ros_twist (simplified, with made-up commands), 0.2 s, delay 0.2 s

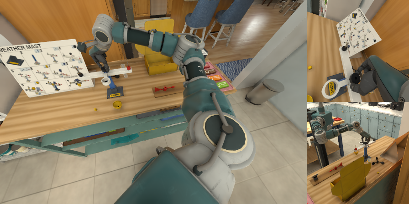R 637 -177 202, -1 1 -100, 97 26 -1, 20, tips 15 16 125, 16 58 126, 6 45 63, -10 43 56, -22 42 51. Base. Head -44 56. Camera 106 -53 561, 40 -38 -83, -69 -73 0

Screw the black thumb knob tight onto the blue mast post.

twist: {linear: {x: -0.003, y: 0.003, z: -0.003}, angular: {x: 0.00, y: 0.00, z: 0.00}}
gripper: {position: 0.005}
thumb: {thumb_x: 0.000, thumb_y: 0.000, thumb_z: 0.000}
index: {index_x: 0.000, index_y: 0.000, index_z: 0.000}
middle: {middle_x: 0.000, middle_y: 0.000, middle_z: 0.000}
ring: {ring_x: 0.000, ring_y: 0.000, ring_z: 0.000}
little: {little_x: 0.000, little_y: 0.000, little_z: 0.000}
cmd_vel: {linear: {x: 0.000, y: 0.000}, angular: {z: 0.00}}
head: {pan: 0.00, tilt: 0.00}
